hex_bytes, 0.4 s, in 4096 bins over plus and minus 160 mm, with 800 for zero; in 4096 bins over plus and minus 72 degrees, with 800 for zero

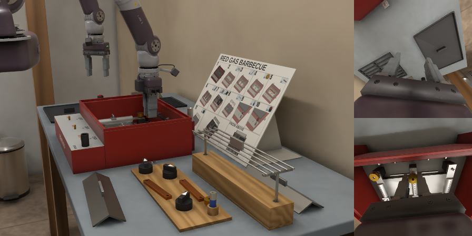R -94 346 1308, 0 100 0, 47 0 -88, 24. L -323 261 1627, 0 100 -1, -96 0 29, 64. Base. Camera 439, 0 27 96, 100 2 0

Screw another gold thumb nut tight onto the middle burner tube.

81680486580480980EFE9800800800800800800518800800800
